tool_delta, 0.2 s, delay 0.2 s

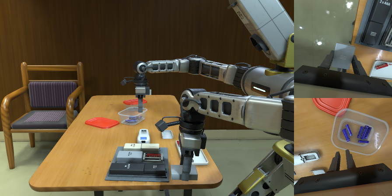R -32 359 1263, 0 100 0, -3 0 100, 18. L 106 375 683, -10 99 1, 5 0 100, 53. Base. Camera 438, 0 23 97, 100 0 0

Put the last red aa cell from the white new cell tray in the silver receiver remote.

R456389498501499435500 L500500500500500500490
